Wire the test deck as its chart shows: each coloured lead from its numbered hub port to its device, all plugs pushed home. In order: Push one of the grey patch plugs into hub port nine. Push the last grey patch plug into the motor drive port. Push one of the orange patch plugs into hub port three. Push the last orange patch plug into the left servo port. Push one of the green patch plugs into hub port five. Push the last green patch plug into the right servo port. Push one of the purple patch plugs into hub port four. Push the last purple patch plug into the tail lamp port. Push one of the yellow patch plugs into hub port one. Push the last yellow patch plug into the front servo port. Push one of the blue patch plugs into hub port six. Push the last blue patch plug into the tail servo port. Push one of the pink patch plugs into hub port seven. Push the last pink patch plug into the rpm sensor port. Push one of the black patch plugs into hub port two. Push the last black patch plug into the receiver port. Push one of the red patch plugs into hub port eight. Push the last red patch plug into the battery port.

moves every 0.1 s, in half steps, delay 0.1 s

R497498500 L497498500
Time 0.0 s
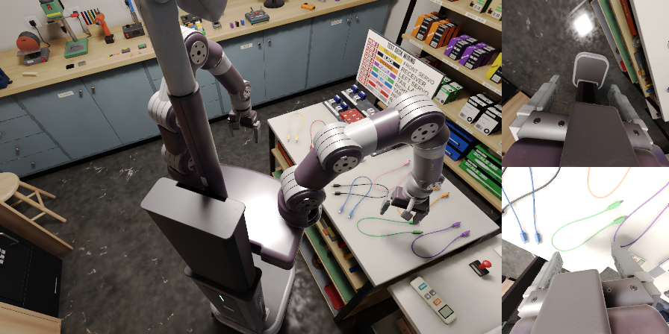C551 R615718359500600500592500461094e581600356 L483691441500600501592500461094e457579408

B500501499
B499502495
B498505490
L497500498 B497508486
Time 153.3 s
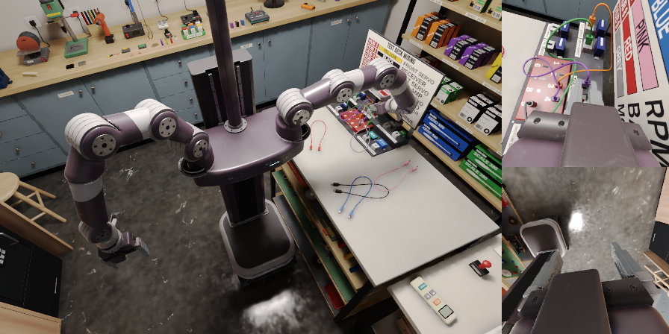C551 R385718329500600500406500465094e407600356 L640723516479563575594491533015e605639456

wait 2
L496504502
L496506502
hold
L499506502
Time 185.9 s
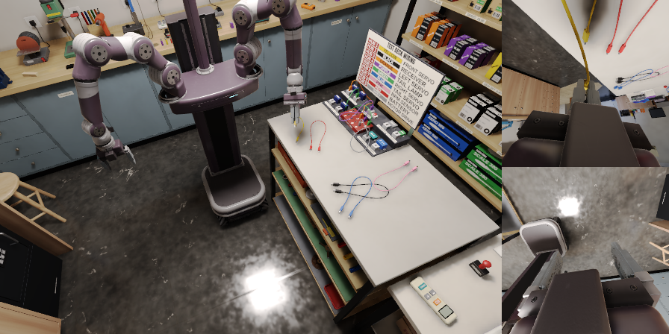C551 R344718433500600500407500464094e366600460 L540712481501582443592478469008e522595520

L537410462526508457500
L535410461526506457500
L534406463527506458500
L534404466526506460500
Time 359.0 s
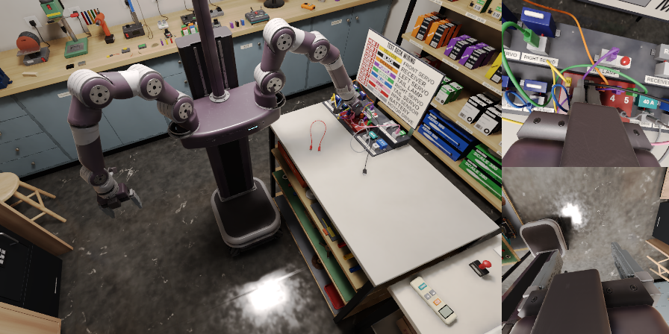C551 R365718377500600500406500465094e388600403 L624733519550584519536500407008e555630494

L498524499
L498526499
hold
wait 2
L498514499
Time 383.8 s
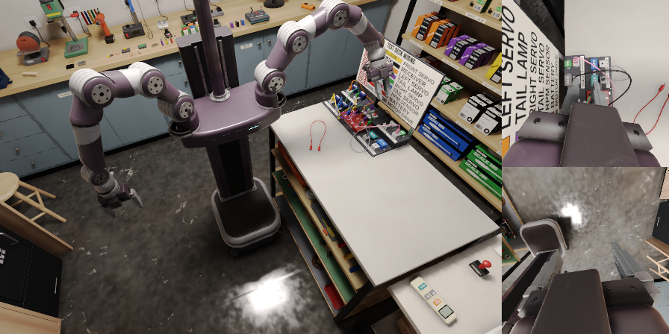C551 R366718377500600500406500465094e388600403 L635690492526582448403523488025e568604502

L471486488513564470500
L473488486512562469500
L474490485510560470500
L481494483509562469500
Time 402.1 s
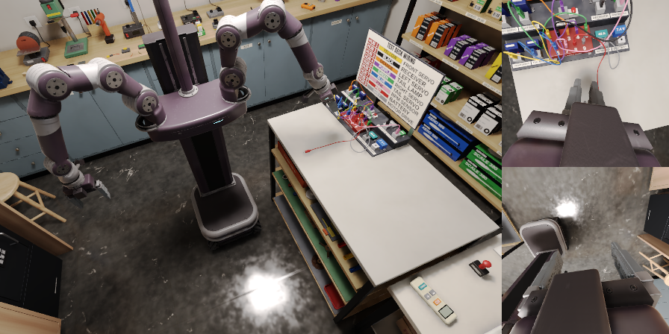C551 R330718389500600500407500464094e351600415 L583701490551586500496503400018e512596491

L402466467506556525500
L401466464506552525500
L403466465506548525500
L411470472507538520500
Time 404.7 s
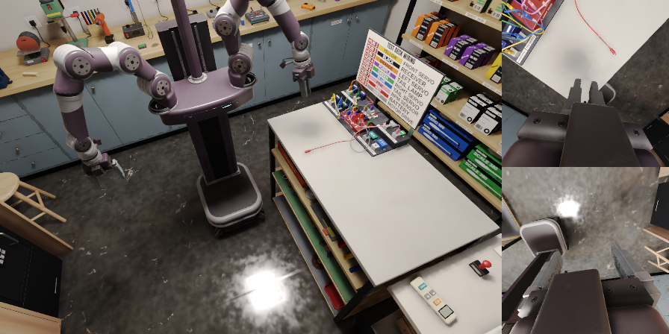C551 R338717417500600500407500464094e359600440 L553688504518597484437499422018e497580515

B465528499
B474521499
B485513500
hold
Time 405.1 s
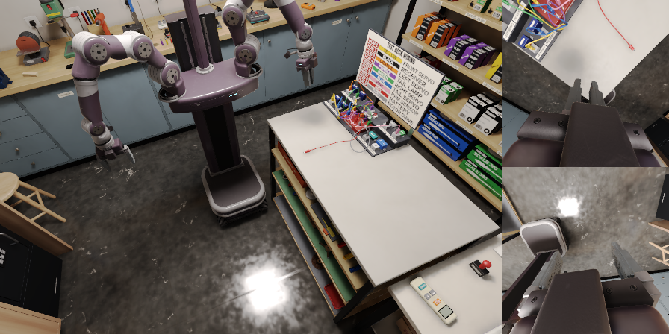C551 R343717435500600499406499465094e365600459 L559688521518597484437499422018e503580534

hold
hold
hold
hold
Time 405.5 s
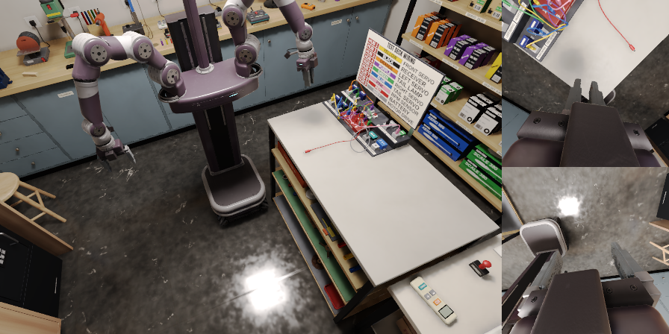C551 R343718433500600500407500464094e365600461 L558688520518597485437500422018e504580536

hold
hold
hold
hold
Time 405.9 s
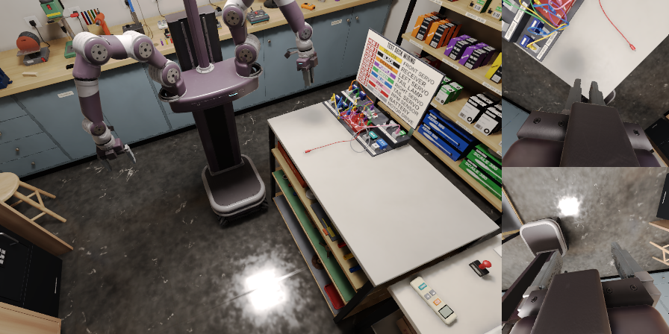C551 R344718434500600500407500465094e365600461 L559688521518597484437499422018e504580536

L506500502501502498500
L520500507505510494500
L541500512511522486500
L567498514518534476500
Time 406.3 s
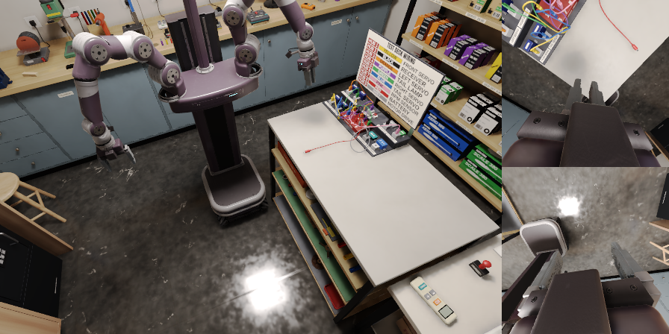C551 R343718434500600500407500465094e365600461 L561688522521597486433504426018e505580536

L591496512524546468500e540508493
Re500498500 L612492508529560462500e553508490
L632486499535572454500e559516490
Re503500502 L647482480539582447500e565522487
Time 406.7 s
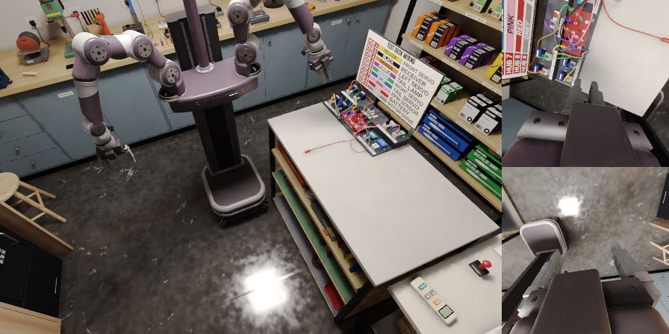C551 R343718434500600500407500465094e365600460 L582686524539592493415534460018e513581534

L654476454542594442500
L652472428544606436500
L637474398544614430500
L609478369542622426500
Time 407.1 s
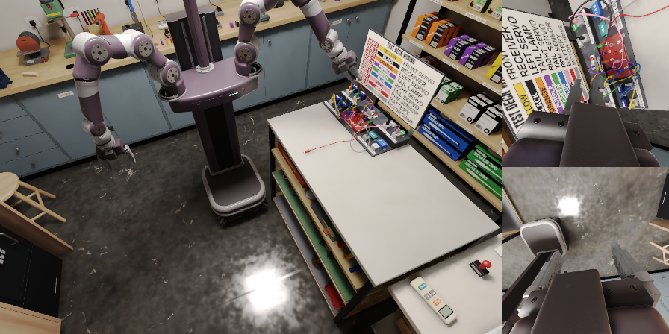C551 R344718434500600500407500465094e365600461 L615682512566572481436568536018e529588531

L574476342537626422500
L534464322529628419500
L490460316522630419500
L448472331518630421500
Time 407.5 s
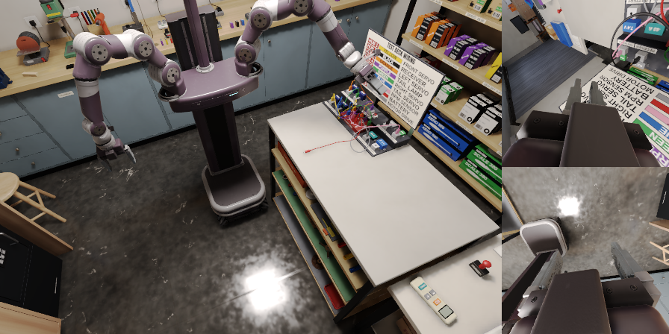C551 R344718434500600500407500465094e365600461 L629676478561546435532560573018e544601526

L409498359516632424500
L385524404511628433500
L373546442510626442500
L374560483511618450500
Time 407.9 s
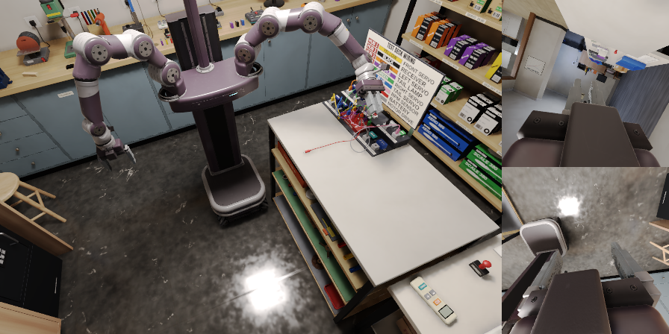C551 R344718434500600500407500465094e365600461 L610678450503540408598515510018e553614520

L383568518511612460500
L402568545512602471500
L422566561514592478500
L439558569515582484500
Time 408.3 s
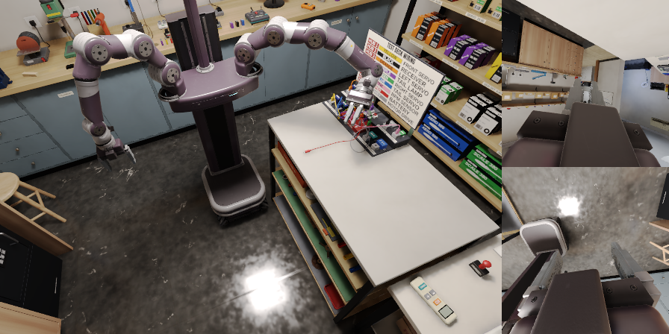C551 R344718434500600500407500465094e365600461 L588693454451555432578493438018e559628514

L455548569515570491500
L468536564514556495500
L480526555512542497500
L488516541510532497500
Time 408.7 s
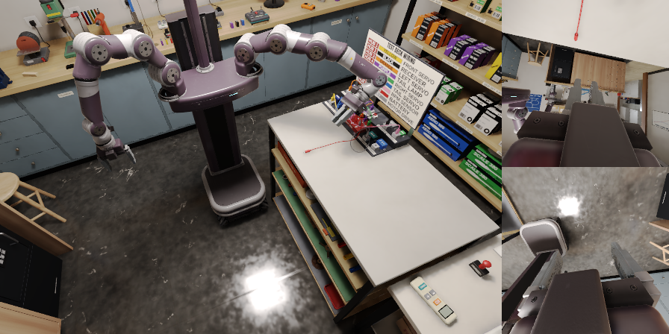C551 R344718434500600500407500465094e365600461 L580702468431564467541497409018e561639510

L490508525506520499500
hold
L496500505
hold
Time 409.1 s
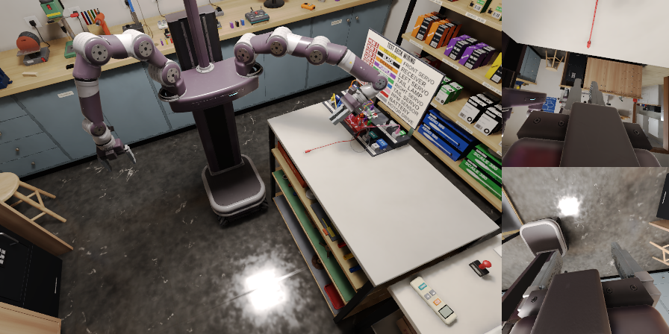C551 R344718434500600500407500465094e365600461 L578704472428565477530500405018e561642509

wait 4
L498496503
hold
hold
hold
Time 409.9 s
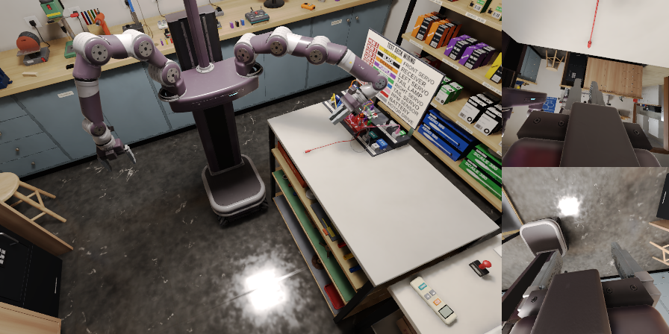C551 R344718434500600500407500465094e365600461 L578704472428565477530500405018e561641509

L479498494500500500528
L456500489500500503500
L429504481498498506500
L414510474497498508500
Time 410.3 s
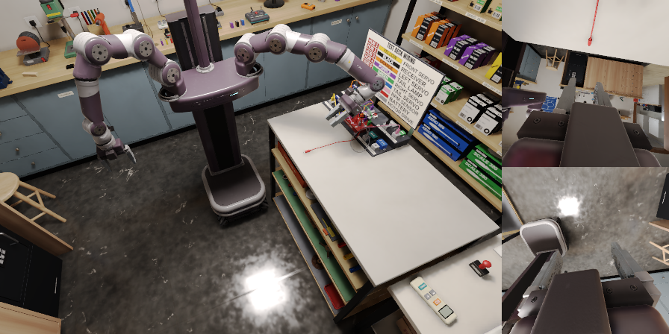C551 R344717434500600500407500465094e365600461 L574705471427565477530500405046e559637508

L417532476497496510500
L431558482497496513500
L457580490496496512500
L480594497497496510500
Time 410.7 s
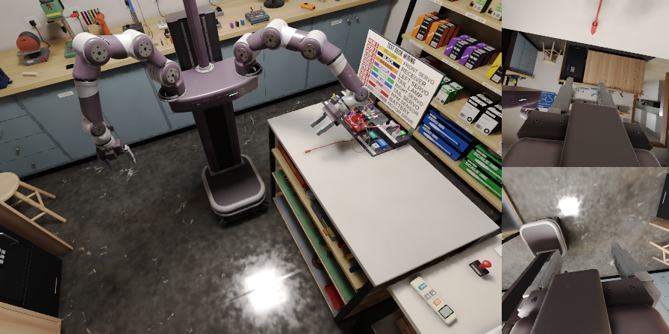C551 R343718434500600500407500465094e365600461 L557712465423559474532500405046e555635504

L494590501497496508500
L498578503
L499554502499498502500
L499534502
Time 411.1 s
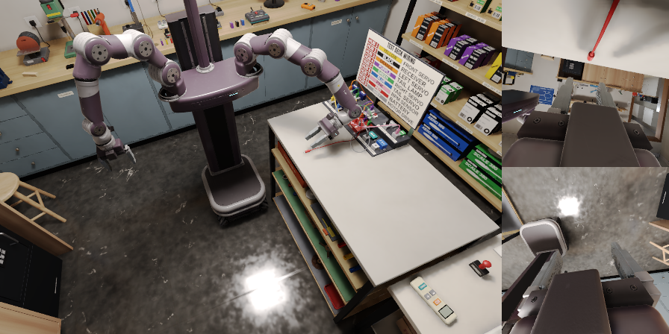C551 R344718434500600500407500465094e366600461 L555731464420553472534500406046e556653503

L499516502
hold
hold
hold
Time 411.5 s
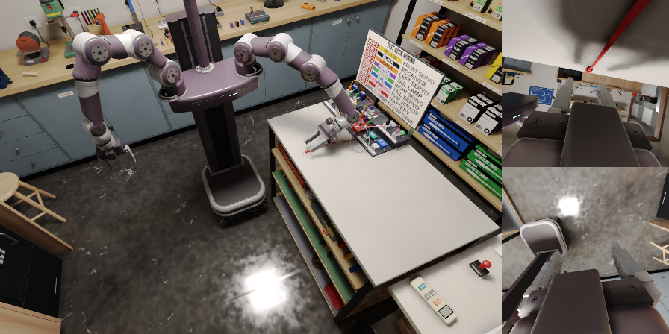C551 R344718434500600500407500465094e365600461 L554735464420553471534500406046e556658503

L502502501498500499480
L500506500498502499500
L500508500
L500508500
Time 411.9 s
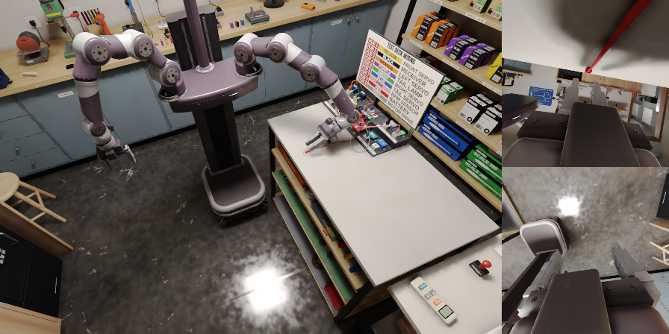C551 R344718434500600500407500465094e365600461 L554736464420553471534500406026e556659503

L500510500
L499510502
L499510502
L499510502
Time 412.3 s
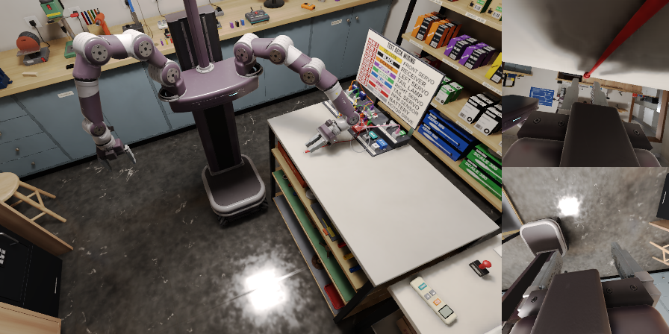C551 R344718434500600500407500465094e365600461 L554739464420553472533500406026e556662503

L499508502
L499510502
L499510502
L500510500
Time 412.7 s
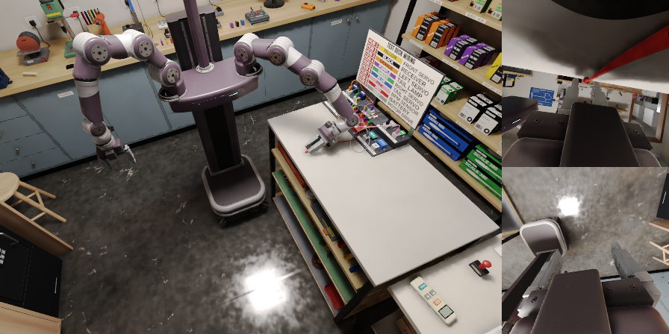C551 R344718434500600500407500465094e365600461 L554741464420553472533500406026e556664503

L499510502
L499498502
hold
hold
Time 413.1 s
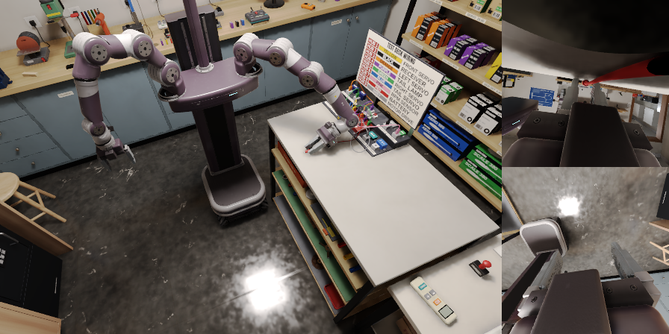C551 R343718434500600500407500465094e365600461 L554742464420553471533499406026e556666503

hold
L500498503
hold
L502498501500500500474
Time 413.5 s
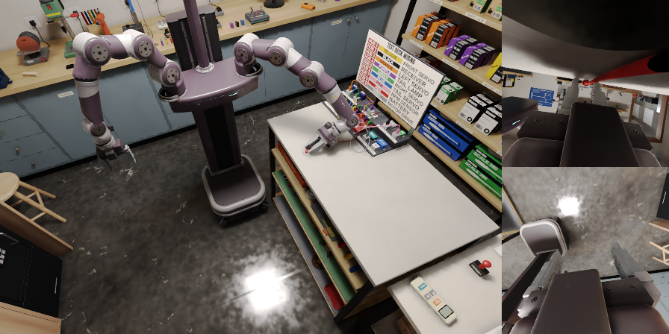C551 R344718434500600500407500465094e365600461 L554742464420553471533500406026e556665503

hold
hold
hold
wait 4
L499492502
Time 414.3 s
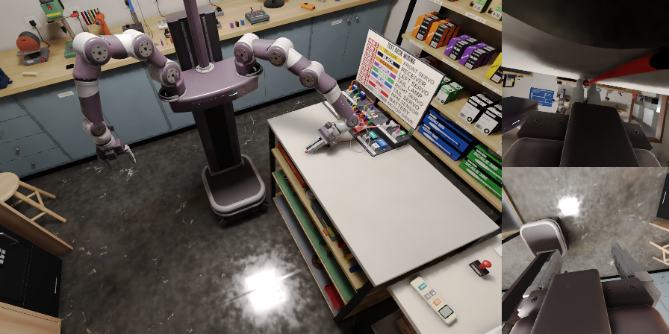C551 R344718434500600500407500465094e365600461 L555742464420553472533500406011e556665503

L499470502
L500442500500494500500
L500416500500478497500
L500402500498460499500
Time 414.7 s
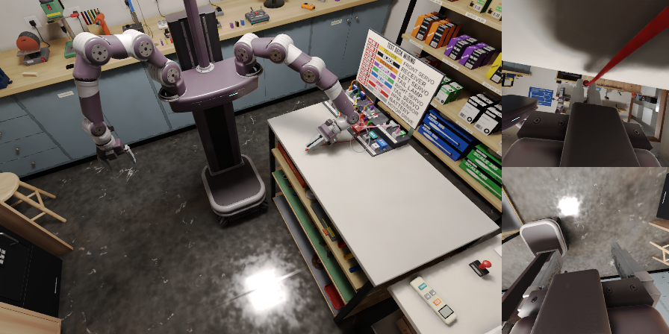C551 R344718434500600500407500465094e365600461 L555736464421553470535500407011e556658503

L503402502498448503500
L507406500497442510500
L513412500495438516500
L518422499496436522500
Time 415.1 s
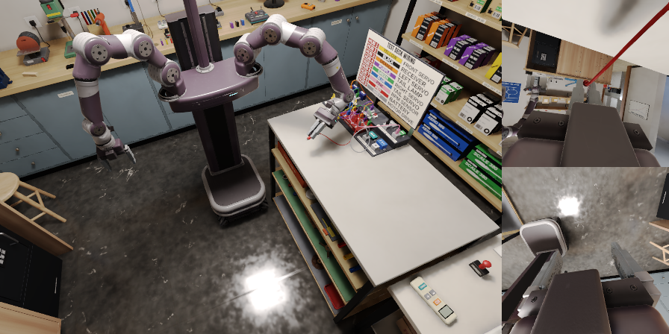C551 R344718434500600500406500465094e365600461 L555716464436551443566499425011e554631512

L526430500495436526500
L531440499493438532500
L538450499492438537500
L543458500492440539500
